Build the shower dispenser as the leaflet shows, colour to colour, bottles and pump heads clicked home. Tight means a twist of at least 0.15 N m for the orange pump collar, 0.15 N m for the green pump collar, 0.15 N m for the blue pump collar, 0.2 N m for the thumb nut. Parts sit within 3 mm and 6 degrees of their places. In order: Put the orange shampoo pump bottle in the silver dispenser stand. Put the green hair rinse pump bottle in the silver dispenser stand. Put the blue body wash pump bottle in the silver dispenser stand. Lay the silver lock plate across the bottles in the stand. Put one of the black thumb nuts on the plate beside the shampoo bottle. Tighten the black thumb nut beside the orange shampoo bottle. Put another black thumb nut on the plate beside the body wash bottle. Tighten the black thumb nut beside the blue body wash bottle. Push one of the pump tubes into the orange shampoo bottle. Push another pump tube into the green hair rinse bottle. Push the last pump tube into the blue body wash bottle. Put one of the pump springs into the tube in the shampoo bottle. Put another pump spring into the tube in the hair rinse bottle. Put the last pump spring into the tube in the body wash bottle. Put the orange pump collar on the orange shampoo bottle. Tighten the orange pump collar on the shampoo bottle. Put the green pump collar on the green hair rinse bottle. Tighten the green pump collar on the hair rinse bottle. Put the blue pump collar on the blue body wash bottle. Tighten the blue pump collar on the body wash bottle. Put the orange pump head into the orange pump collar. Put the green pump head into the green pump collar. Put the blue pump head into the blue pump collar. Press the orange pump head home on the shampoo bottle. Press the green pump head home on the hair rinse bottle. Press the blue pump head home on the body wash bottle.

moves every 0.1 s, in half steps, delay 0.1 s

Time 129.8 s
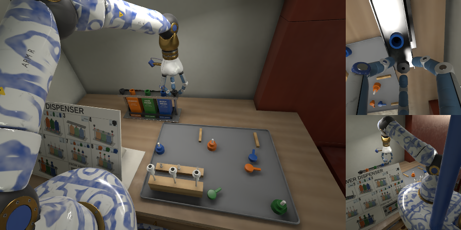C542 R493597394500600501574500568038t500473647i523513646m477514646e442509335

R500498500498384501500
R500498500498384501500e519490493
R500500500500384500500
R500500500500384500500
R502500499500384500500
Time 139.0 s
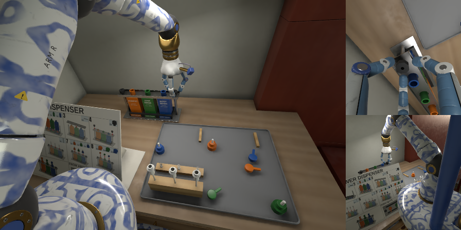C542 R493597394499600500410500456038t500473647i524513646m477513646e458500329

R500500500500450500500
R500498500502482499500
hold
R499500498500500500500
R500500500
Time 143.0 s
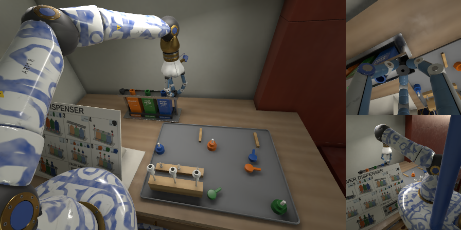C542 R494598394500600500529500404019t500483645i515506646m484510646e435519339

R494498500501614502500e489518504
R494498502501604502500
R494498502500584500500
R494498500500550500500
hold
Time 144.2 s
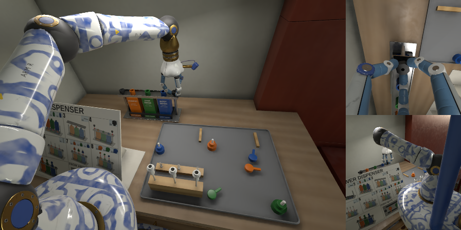C542 R493598394500600500441500420023t500480646i518507647m483510646e433523340

R497494499500434500500i499501499m497501500e501492497
R499496498500408500500t500494500i504505498m495503500
R502500499500392500500t500494500i505506498
R502500499500384500500e512484498
R500500500500382500500t500499501i502502501
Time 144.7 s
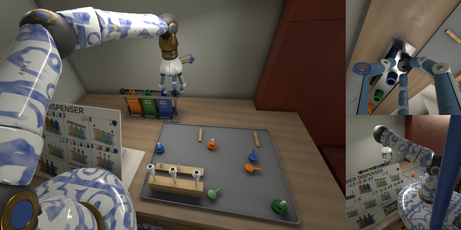C542 R493597394500600501498501400034t500474646i522511646m479512646e434520339

R500498500500384500500m499501501
R502498499500384500500e511482494
R502500499499384498500m499500500
R499500498499384498500
R500500500500384500500
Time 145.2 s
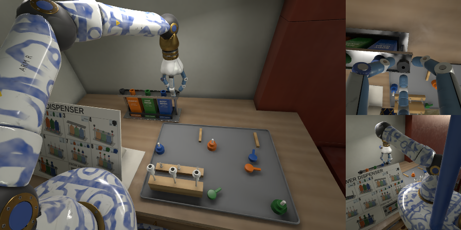C542 R493597394500600501586501450038t500473647i524514647m477514647e436515338

R502498499498384501500e517484494
R502498499500384500500
R500500500500384500500
R500500500500384500500e516484492
R500500500499382498500
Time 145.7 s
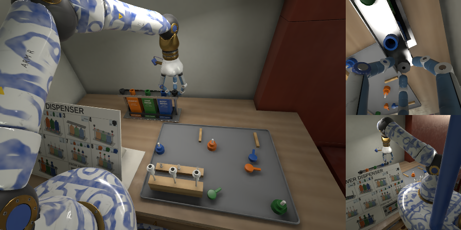C542 R493597394500600501591500541038t500473647i524514647m477513646e441510336

R500500500499384498500
R500498500498384501500
R502498499498384501500e521488492
R500498500500384500500
R499500498500384500500
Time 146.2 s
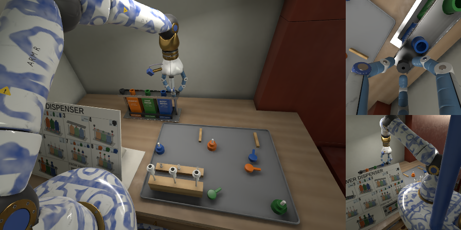C542 R493597394500600500509500600038t500473647i524514647m477513646e446506334

R500500500500384500500
R500500500500384500500e521490492
R500500500500384500500
R500500500500384500500
R500500500500384500500
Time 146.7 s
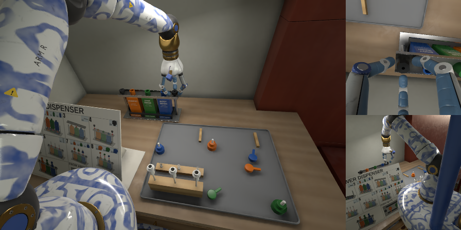C542 R493597394499600501412499548038t500473647i524514647m477513646e452502331

R500498500500384500500
R499498498499386498500e520492490
R499500498500398500500
R499500498500416500500
R502498499500450500500
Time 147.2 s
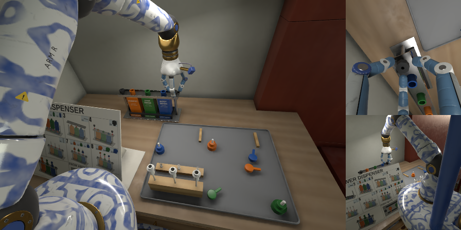C542 R493597394500600500409500458038t500473647i524514647m477513646e458500329

R500500500
hold
hold
Rt500503500i497498500m502499500
R500502500t500506500i495497500m504498500
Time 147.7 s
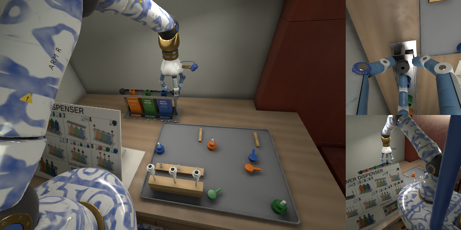C542 R493597394500600500426500433038t500473647i524514647m477513646e460500328

R500504500
R500506500t500506500i495497500m504498500
Rt500506500i495497500m504498500
R500502500500504500500t500501500i495497500
R499500498500532500500i495497499m504498500
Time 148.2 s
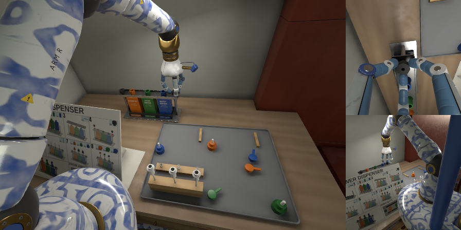C542 R493598394500600500426500433025t500480647i517510647m481511646e460500328

R499500498500564500500t500503499i497499499m501499500
R500500500500592500500t500512495i489495494m509494495e474506510
R500500500500608500500t500520491i480490488m518489489
R500500500500616500500t500523488i475486483m524485484
R500500500500618500500
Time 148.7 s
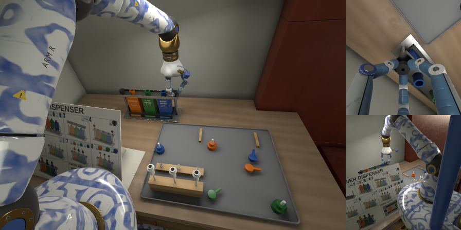C542 R493598394500600500400500498020t500482647i514509646m484510646e456501330

R500498500500616500500i477485484e472512510
R500498500500616500500
R500498500500616500500i477484484
R500498500500616500500
R500498500500616500500e474514510
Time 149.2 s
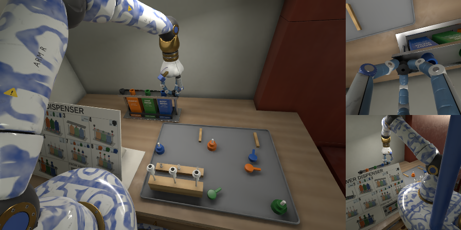C542 R493598394500600500449500586020t500482647i514509646m484510646e450504333

R502498499502616499500
R501498497502616499500
R499498498500616500500e477518508
R499498498500618500500
R499498498500618500500m522483485
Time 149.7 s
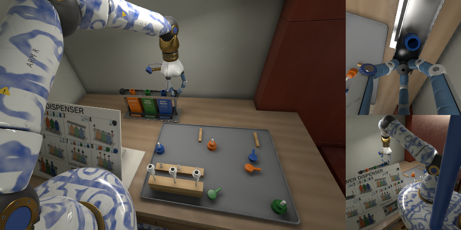C542 R493598394500600500550500587020t500483647i514509646m485511646e444508335

R499498498501616502500
R499498498500616500500e480520510
R499498498500616500500
R499498498500616500500
R499498498500616500500e483520506
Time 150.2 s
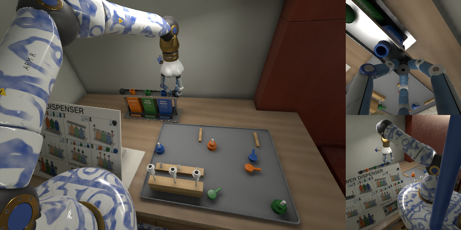C542 R493598394499600500600501499020t500483647i514509646m484510646e439513337

R497498499500616500500
R497498499500616500500
R497498499500618500500e482520504
R497498499500618500500
R497498499500616500500i477483484m521483485
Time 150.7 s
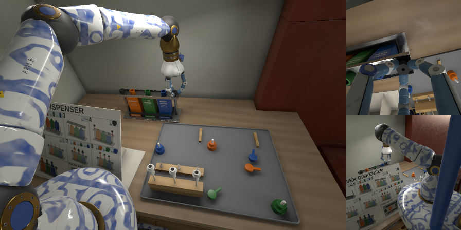C542 R493598394499600500557501418020t500483647i515509646m484510646e436518339

R497498499500616500500
R497498499500614500500e487520505
R497498499500602500500
R498498501500584500500
R498498501500550500500
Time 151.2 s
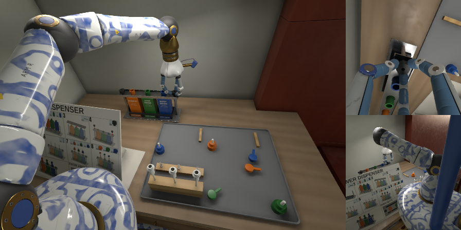C542 R493599394500600500453500412020t500482647i515508647m485509646e433523340

hold
hold
R498498501500500500500
hold
hold
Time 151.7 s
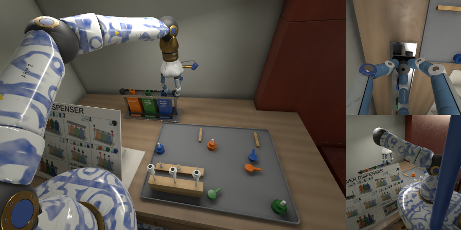C542 R493599394500600500440500420020t500482647i515508647m485509646e433524341

R498496501t500516492i481488488m516487489
Rt500506498i493496497m506495497
R498492501t500499500i501500500m499500500
R498490501501494502500t500499500i501500500m499501500
R500492500501466502500t500499499i501501499m498501499
R499494498500434500500t500498499i501501499m498501500e501492497
R499498498500406500500t500495499i504502499m495503500
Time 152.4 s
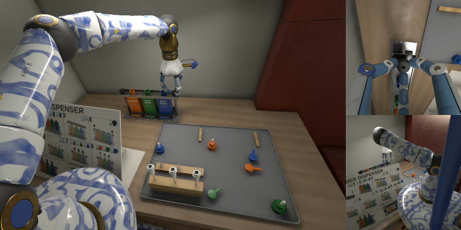C542 R493597394499600500448500415025t500480647i518510647m483510646e433522340

R500498500499392498500t500492500i506503500m494503501
R502498499500386500500t500495500i506503499e509482495
R502500499500384500500i503502500
R502500499500382500500i500501500
R502498499500382500500i499500500e511482494
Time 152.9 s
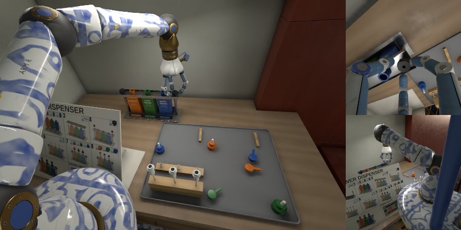C542 R493597394500600500539501408039t500473647i524514646m477513646e435518339

R500500500500384500500
R500500500500384500500
R500500500500384500500
R502498499500384500500e512484493
R500498500499384498500
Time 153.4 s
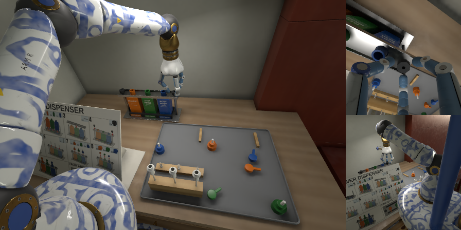C542 R493597394499600501598501479039t500473647i524514646m477513646e438513337

R500500500499384498500
R502500499500384500500
R500498500500384500500e519484493
R500498500500384500500
R498500501498384501500
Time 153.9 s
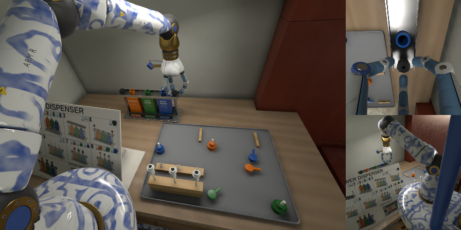C542 R493597394500600501558499581039t500473647i524514646m477513646e442508335

R502500499498384501500
R502500499500384500500e518486491
R499500498500384500500
R498500501500384500500
R500498500500384500500
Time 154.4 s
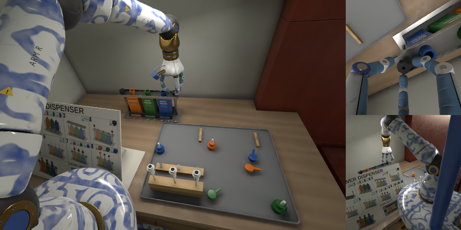C542 R493597394499600500458499591039t500473647i524514646m477513646e448505333

R500498500500386500500
R500498500500386500500e518490491
R500500500500384500500
R499502498500384500500
R499500498500386500500
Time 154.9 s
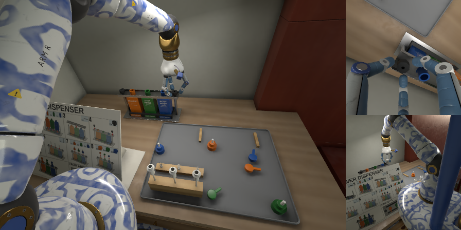C542 R493597394499600500402499519039t500473647i524514646m477513646e454502330

R500498500502398499500
R500500500500416500500
R500500500500450500500
Re497500499
hold
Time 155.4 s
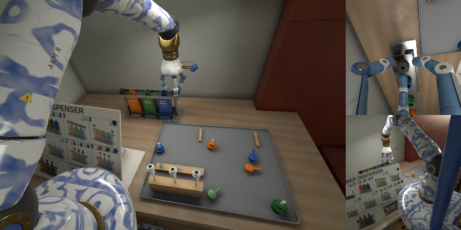C542 R493597394500600500425500434039t500473647i524514646m477513646e460500328

hold
R502502499500500500500t500503500i498499500m502499500
R502504499t500505500i496498500m504498500
R500506500i496498500
R500506500t500505500i496498500m504498500
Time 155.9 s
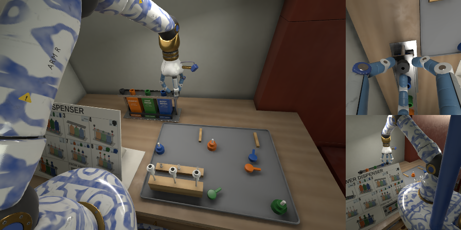C542 R493597394499600500426500433036t500474646i523513646m478513647e460500328

Rt500505500i496497500m504497500
R500504500500506500500t500505500m504497500
R500504500500534500500t500499500i497498500m504497500
R499502498500568500500i496498500m501500500
R499500498500596500500t500506498i495498498m506497497
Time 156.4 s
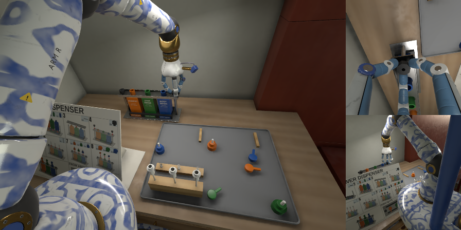C542 R493598394500600501420500441024t500480647i517509646m483510647e459501329

R498500501500612500500t500515494i486494492m515491491e470508511
R499500503500618500500t500521490i478489486m524485485
R501498502500620500500i476489484m525484483
R500498500500620500500t500519490i476490485m524484484
R500498500500620500500m523483484e472514510
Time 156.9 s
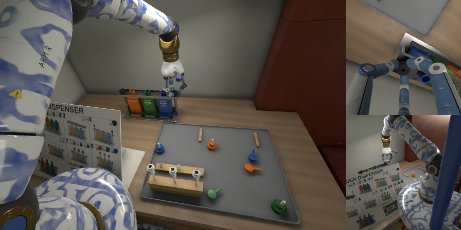C542 R493599394500600500406500534019t500483646i516506645m486511646e453503331

R500498500500620500500
R500498500500620500500i475491485
R500498500500622500500
R500498500500622500500e474516510
R502498499502620499500
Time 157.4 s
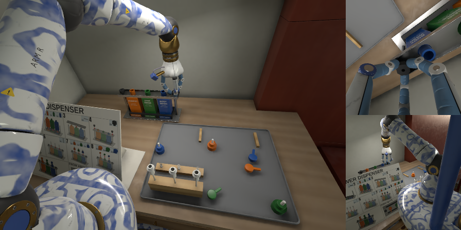C542 R493599394500600500476500597019t500483646i516506645m486511646e447506334

R502496499502620499500
R502496499501620502500i475492485m522482484e479520508
R502496499501620502500
R499496498500620500500
R499496498500622500500
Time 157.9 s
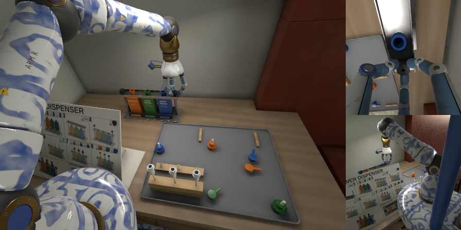C542 R493599394499600500582500558019t500483646i516506645m485511646e441511337

R499496498500620500500e479520508
R499496498500618500500
R499496498500606500500i475493485
R499496498502588499500
R499496498502552499500
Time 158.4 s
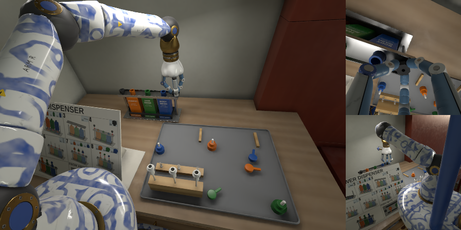C542 R493599394499600500590501457019t500483646i516506645m486512646e437516339

R499496498500520500500
Ri473494485m521480484
hold
R497496499500504500500
R497496499500528500500
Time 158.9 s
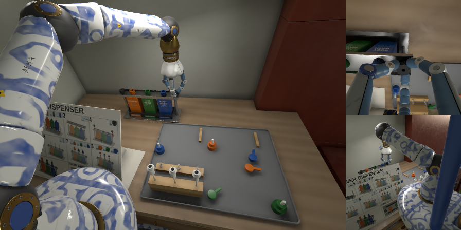C542 R493599394499600500578501437019t500483646i516506645m486512646e437517339

R497496499500552500500e488512502
R497496499500566500500i472495485m521479484
R497496499500564500500
R497496499500542500500i472497485
Rm519477484
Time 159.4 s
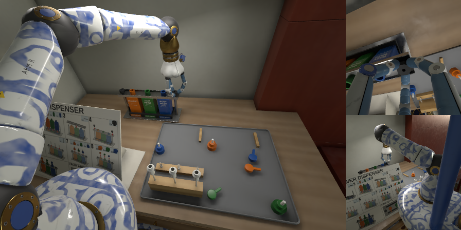C542 R493599394500600500546500411019t500484646i517505646m487513646e435519339

hold
Rt501517491i470499485m518476484
R499496498500504500500
R497496499500520500500
R497496499500536500500
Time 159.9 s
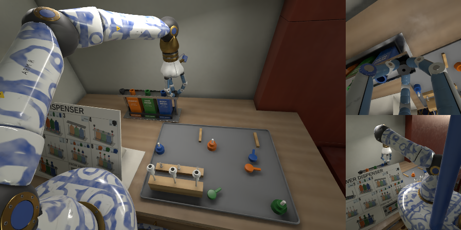C542 R493599394500600500539500408019t500484646i517505646m487513646e435519340

R497496499500544500500t501518490i469500484m517475484
R497496499500542500500
R497496499500528500500
Rt501518491i469501484m517474484
Rt501518491m516473484
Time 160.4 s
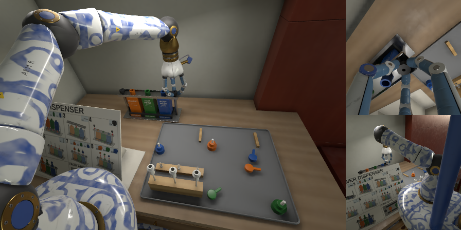C542 R493599394500600500510500400020t500483646i517506646m488513646e434520340

Rt501518490i468501483
Rt501514493i475495487m515481488
R498496501t500505497i495494497m504494497
R498494501t500500499i504495501m499501500
Rt500499500i504496500m498501500
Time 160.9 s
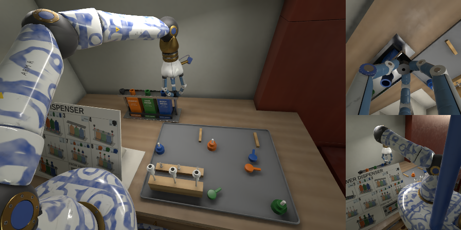C542 R493599394500600500509500400020t500482646i514512646m488513646e434520340

R501492502t500499500i503498500m497501500
R500478500t500498500i503498499e497496499
R500460500t500495500i505500499m494502500e498486494
R497452499t500494500i505502500m493500500e500480494
R500454500t500495500i503503500e502482493
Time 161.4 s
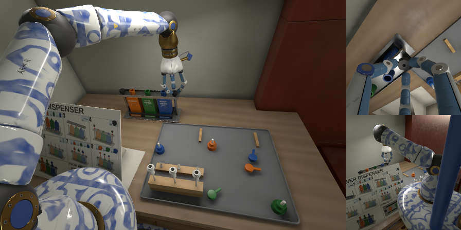C542 R493594394500600500508500400028t500479646i520509646m484515646e434519339

R500472500m496498500
Ri500502500
hold
hold
Rm499500500 B500503500
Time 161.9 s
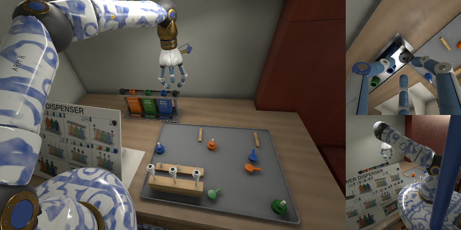C542 R493588394500600500508500400036t500474646i523513646m478514646e434516338

B498512500
B497523500
B495532500
B495536500
B495535500
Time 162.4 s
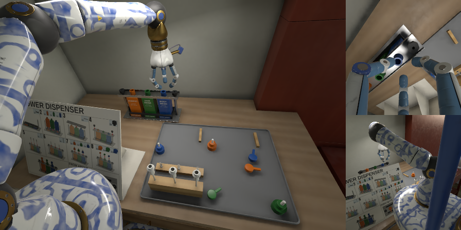C542 R482588394500600500508500400037t500474646i523513646m477514646e425516339

B496529500
B497518500
hold
hold
hold
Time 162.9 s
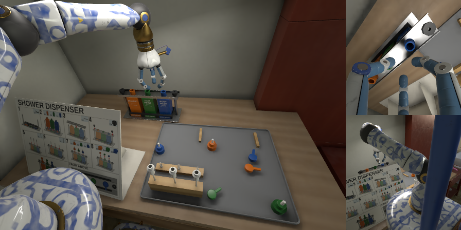C542 R472588395500600500508500400037t500474646i523513646m477514646e413516339

hold
hold
hold
R503500480500492500500t500496500i503502500m497501500
R507502455500484500500t500492500i507504500m493504500
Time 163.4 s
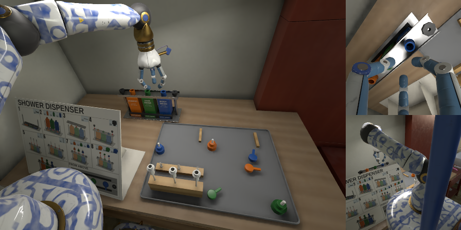C542 R472588394500600500509500400037t500474646i523513646m477514646e413516339

R514502422500472500500
R521504396500462500500
R525504378498452501500t500498500e483448470
R529506372497444499500
R533506370497440499500
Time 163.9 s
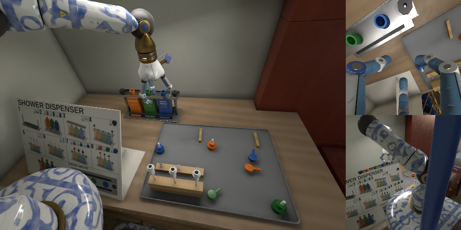C542 R477589370499600501540501409053t500466646i530517646m470517646e408505334

R532506369498440501500
R527506366498440501500e524444461
R521506366497440499500
R508506367497440499500
R496506369497440499500
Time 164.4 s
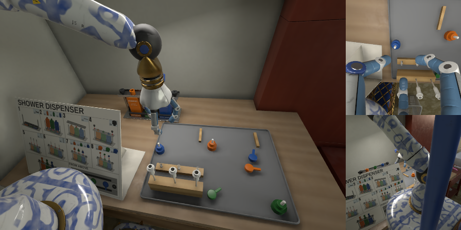C542 R483591336500600502582501443053t500465646i530517646m470518646e413490323

R481506375497444499500
R471506387498452501500e512450436
R471504415496468501500e503466450
R477502444496482500500e498478467
R488502474497492499500e496490484
